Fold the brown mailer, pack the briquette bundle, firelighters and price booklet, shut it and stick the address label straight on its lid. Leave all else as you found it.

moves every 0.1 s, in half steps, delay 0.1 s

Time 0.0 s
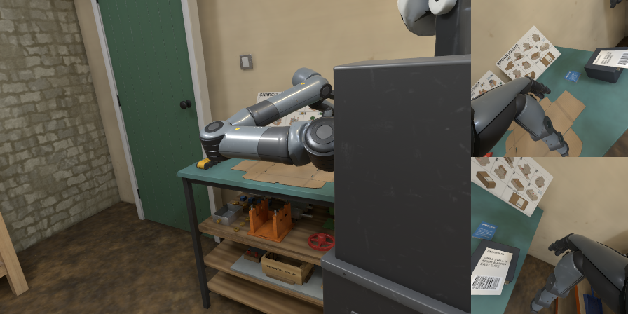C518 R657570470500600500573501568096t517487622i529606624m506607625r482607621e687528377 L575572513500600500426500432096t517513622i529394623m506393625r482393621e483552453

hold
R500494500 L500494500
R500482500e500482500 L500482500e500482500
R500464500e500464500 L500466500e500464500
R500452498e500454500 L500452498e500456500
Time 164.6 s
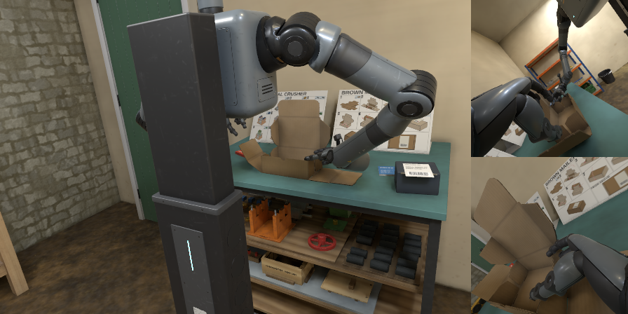C518 R567603544422526556560507580049t524500625i527588625m506543575r487540566e599532433 L498575586546582466434557550034t517488623i527419625m506456575r487459566e416548544

hold
hold
L505504505
L507504508
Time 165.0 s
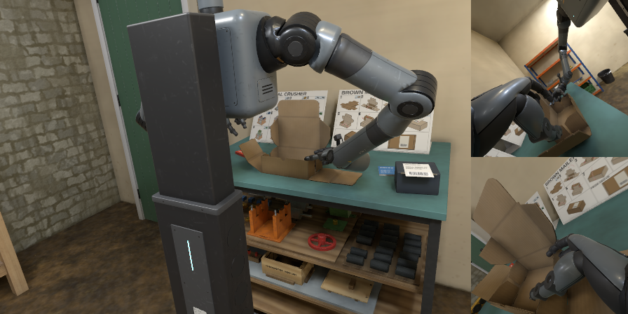C518 R567603544422526556560508580049t524500625i527588625m506543575r487540566e599532433 L498575586545583467434556550034t517488623i527419625m506456575r487459566e416548544

hold
hold
hold
L473542529
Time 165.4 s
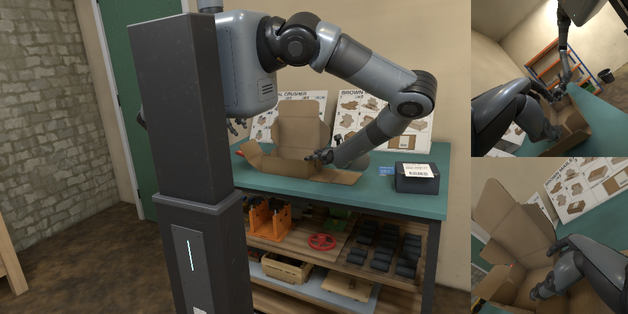C518 R567603544422526556560508580049t524500625i527588625m506543575r487540566e599532433 L498575586545583467434556550034t517488623i527419625m506456575r487459566e416547544

L444582551
L446602550498498500500
L471602533498500498500
L507582504498500498500
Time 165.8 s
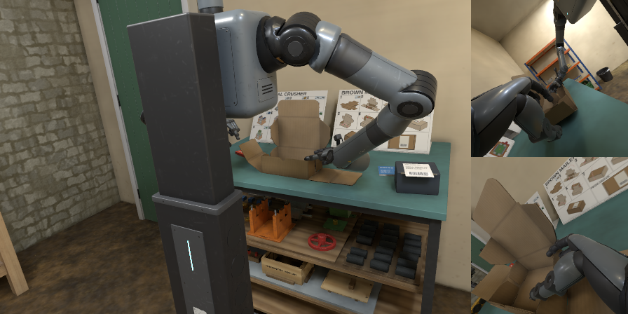C518 R567603544422527556560508580049t524500625i527588625m506543575r487540566e599532433 L488592594546582466434557549034t517488623i527419625m506456575r487459566e419547547

L540554478498500500500
L555516463497500495500
L560482460492500490500
L562464460490500488500
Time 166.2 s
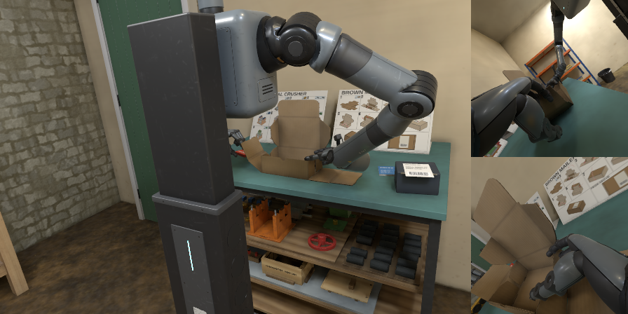C518 R567603544422526556560507580049t524500625i527588625m506543575r487540566e599532433 L496600589549579464437561548034t517488623i527419625m506456575r487459566e426550546

L564462459490500488500e499516477
L569470455492500490500
L572480452493500492500
L574492450497500497500i500499499
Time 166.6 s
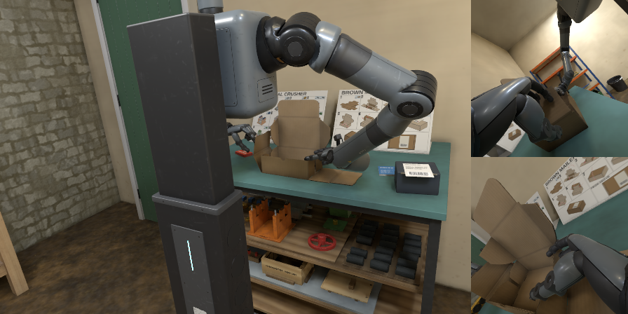C518 R567603544422526556560508580049t524500625i527588625m506543575r487540566e599532433 L510592579555573459442569544034t517488623i527420625m506456575r487459566e426554541

L572506452503500505500i500498499
R503524497 L562524460515498524500
R501524496 L552536468530498541500
L536544477537500549500t500501501i500498501
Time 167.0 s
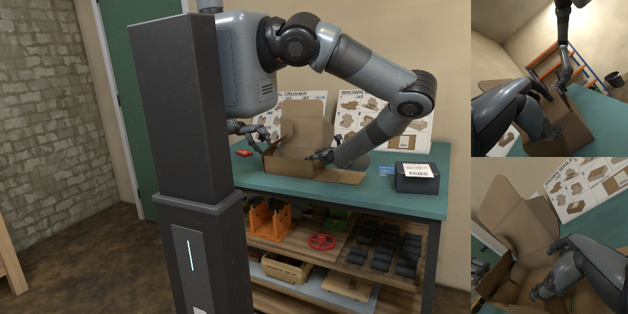C518 R568603545422527556560508580052t524499625i528591625m506543575r487540566e599531433 L523594569548580465435559548035t517488623i527418624m506456575r487459566e429557537

R499526496 L524548483538500551500i500500501
L519546488540498552500i500502500
L516536493539498549500
L511522498524500532500i500502500
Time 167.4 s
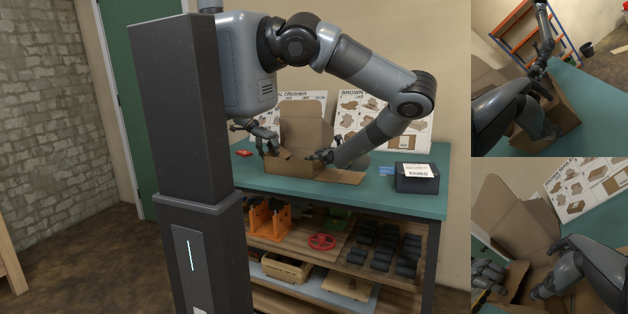C518 R567604544422527556560508580052t524499625i528590625m506543575r487540566e599532433 L527603565514599490421517559036t517489624i527417625m506456575r487459566e429555541

Rt495498499
Li500502501
Rt495499498 Lr500501501
R501524494 Li500502500
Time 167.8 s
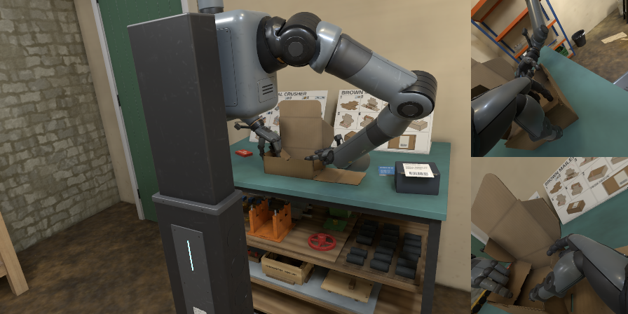C518 R567603545422526556560508580053t525498624i528590625m506543575r487540566e599532433 L527605565505600497420505559036t517489624i527418625m506456575r487459566e431554543

Rt495501499
R501526494t495499499
hold
Rt500500501i500503500
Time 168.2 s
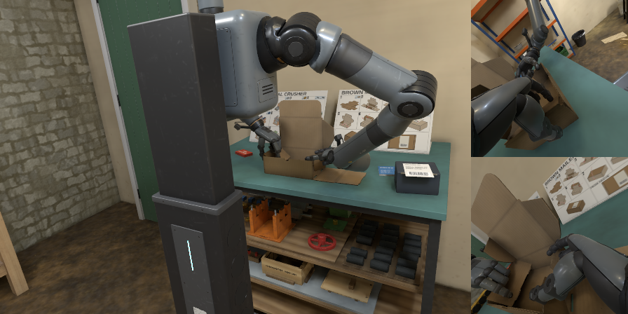C518 R567603544422526556560508580052t525499623i528590625m506543575r487540566e599532433 L527605565505600497420505559035t517489624i527419625m506456575r487460567e431554543

Rt500502502i500497501 Lr500500499
hold
Ri500497501
Ri500497501 Lr500499500
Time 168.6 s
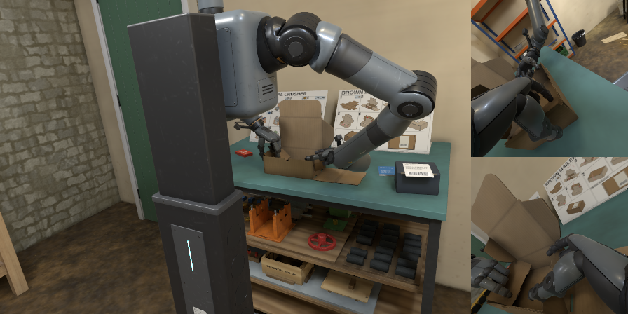C518 R568604544422527556560507580052t527499624i527590625m506543575r487540566e599532433 L527605565505600497420505559035t517489624i527419625m506456575r487460567e431554543

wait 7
Lr500501500
R497522495
hold
hold
L505502497500498500500
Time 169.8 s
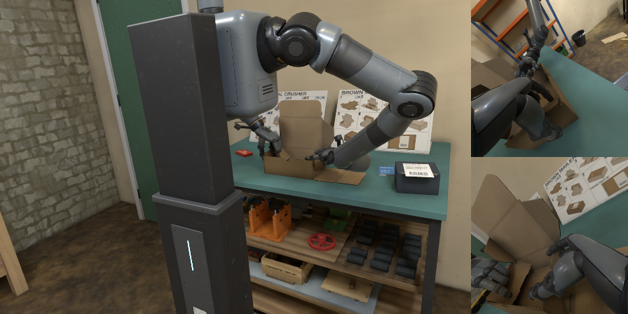C518 R568604544422527557560507580051t527500625i527590626m506543575r487540566e599532433 L527605565505600497420505560035t517489624i527419625m506456575r487460567e431554543

L508502491500494502500
L508500490500494502500
L508500490498496500500
hold
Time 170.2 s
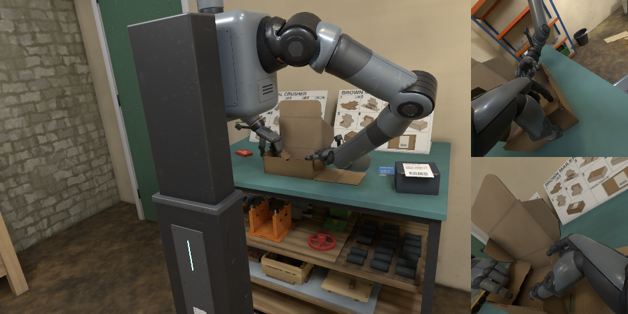C518 R568604544422527557560507580051t527500625i527590626m506543575r487540566e599532433 L528605564504600497418505557035t517489624i527420625m506456575r487460567e431555542

L502502498
hold
Lt500498499i500500499
hold
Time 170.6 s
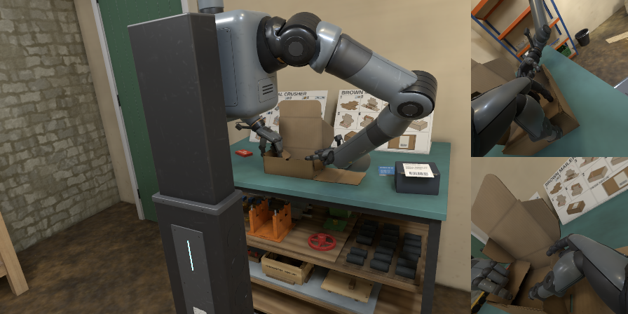C518 R568604544422527557560507580051t527500625i527590626m506543575r487540566e599532433 L529604562505600497418506556036t517490624i527420625m506456575r487460567e430555541

Li500499500
hold
L502502500t501497500
hold
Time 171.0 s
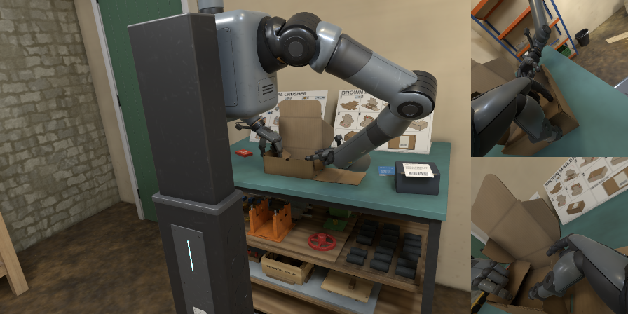C518 R568604544422527557560507580051t527500625i527590626m506543575r487540566e599532433 L529604562505600497418506556036t516490623i527419625m506456575r487460567e430555541

L502502502
hold
hold
Lt501489500i499510499m500500499r500499499
L502504502t501478498i498521497m500500497r500500497
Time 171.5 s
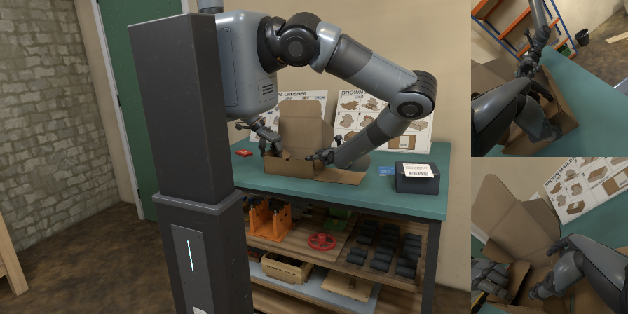C518 R568604544422527557560507580051t527500625i527590626m506543575r487540566e599532433 L528604562505600497418506556035t516489623i527419625m506456575r487460567e430555541

L501504504498500500500t503470494i498528493
L499502504497500497500t503471494i499520495m500500497r500500497
L502502502495500495500t503467491i499515495m500500497r500500497
L503500503495500495500t502468491i499509498m500500497r500500497
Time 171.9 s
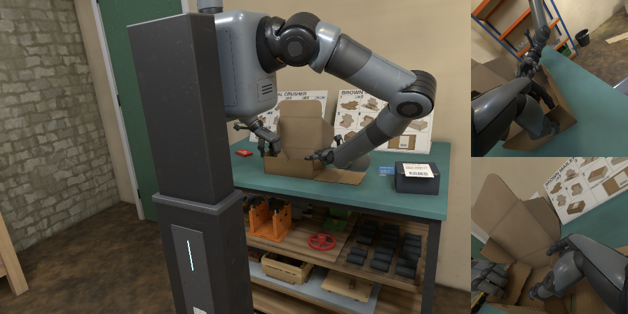C518 R567604544422527556560507580051t527500625i528591626m506543575r487540566e599532433 L527605563506600496418507556013t517478623i525442620m506456571r487460563e429555541

L505498503493498492500t502469490i499509498m500500497r500500497
L505498505490500490500i499511497m500500497r500500497
L503498505488500487500m500500497
L503498505487500485500t503474491i499513495m500500497r500499498
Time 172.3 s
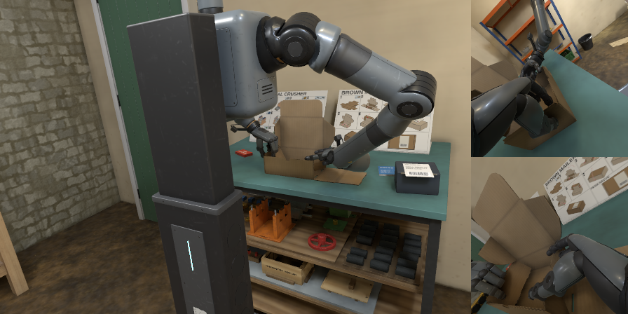C518 R567604544422527557560507580051t527500625i528591626m506543575r487540566e599532433 L526605564513599492418515556007t516472622i525442622m506456568r487460559e427555539

R499524496 L499498506485500483500t503475491i499513494m500500497r500499498
L498498508485500483500i499514494
L498500508485500483500t503474491i499518492m500499498r500499499
L496500507487502483500t502474491i498522491
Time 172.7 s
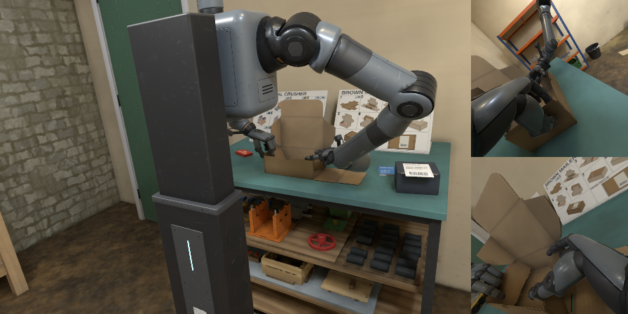C518 R568604544422527557560507580051t527500625i528591626m506543575r487540566e599532433 L525604565525595484421530553005t516469622i525439623m506456564r487459557e426556537

L494500507487502483500r500498499
L496500507487502485500
L494502507489502485500t503478492i498525488
R497522495 L492502509491500486500
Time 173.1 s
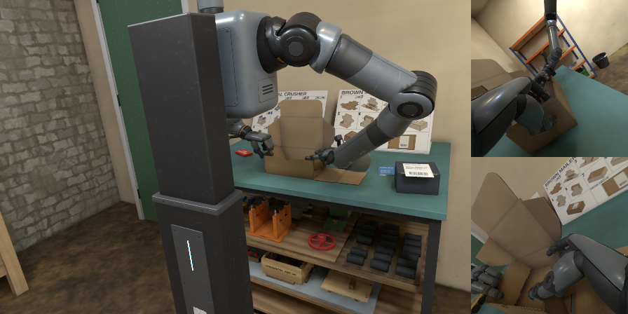C518 R568604544422527557560507580051t527500625i527590626m506543575r487540566e599532433 L524604566536590476425543551004t516466622i525437625m506455563r486457556e426557536

L492502509490500488500
L492502509490502490500
L492500507493502492500
Lt503480492i498527487
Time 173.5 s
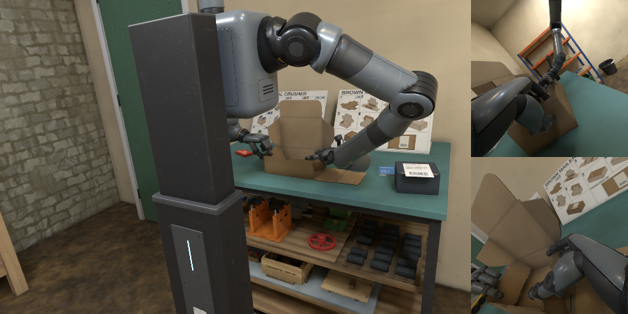C518 R568604545422527557560507580050t527500625i527589626m506543575r487540566e599532433 L523605566544585471429553547003t515465622i525436625m506455563r486457556e427558535

hold
hold
R497520495
R499510494 L498500502
R499500494
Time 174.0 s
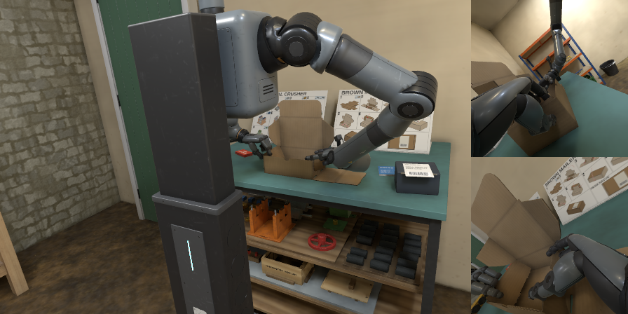C518 R568604545422527557560507580050t527500625i527589626m506543575r487540566e599532433 L523605566544585471430553547003t515465622i525436625m506455563r486457556e427558535

R499498496t498498499i500502500
Rt499498499
Ri501503500
Ri500504500
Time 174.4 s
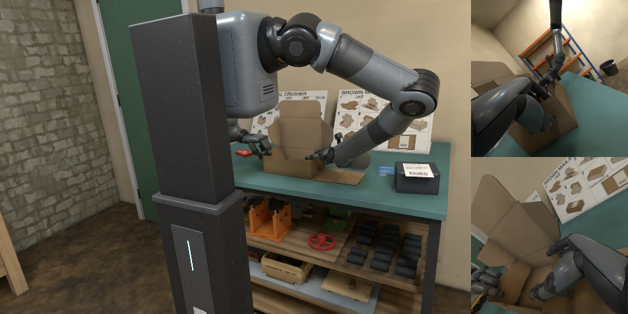C518 R568603544422527556560510580051t525499624i527590626m506543575r487540566e600531431 L523605567544585471429553547003t515465622i525437625m506455563r486457556e427558535

Lt503481493i498527487
Ri500504499 L500500500
R500500500500500500500i500506499 L500500500500500500500
hold
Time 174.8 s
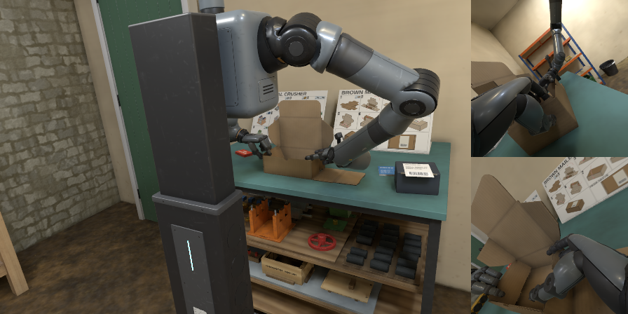C518 R567603544421527556560510579053t525498624i528593626m506543575r487540566e600531431 L523604567544585471429553547003t515465622i525437625m506455563r486457556e427558535

Ri500504499
Ri500502499
Ri500501500
Ri499497501
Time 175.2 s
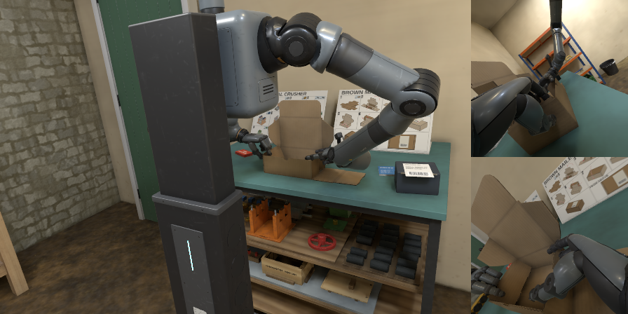C518 R567603544421527556560510579055t525498624i528597625m506543575r487540566e600531431 L523604567544585471429552547003t515465622i525437625m506455563r486457556e426558534

R502502502
R501504506498500502500
R500504508496500501500
R501504506i500501500
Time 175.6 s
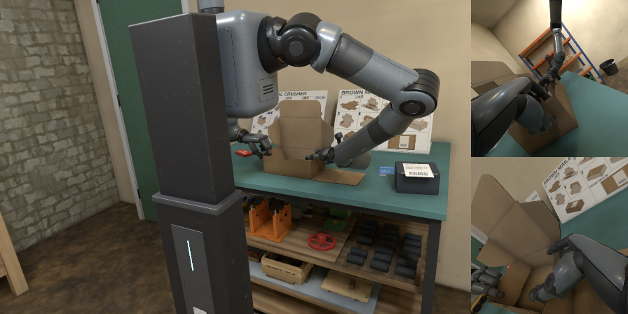C518 R568603544421527556560511579054t525498624i528594626m506543575r487540566e600531432 L523605567544585471429552547003t515465622i525437625m506455563r486457556e426558535

Ri500503499
Ri500506499
Ri501507498
Ri501507498
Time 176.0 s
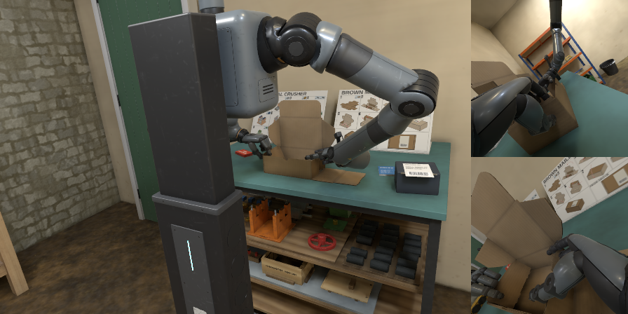C518 R568603545422528556560511579054t525498624i528594626m506543575r487540566e599531432 L523604567544585471429552547003t515465622i525437625m506455563r486457556e426558535

Ri501507498 L498502502t502486496i498522491
Ri500503499 L498508502500506500500t502490497i499519492
Ri500499500 L500514502t501492498i499516494
Ri499497501 L500518500498504500500t501494499i499515495
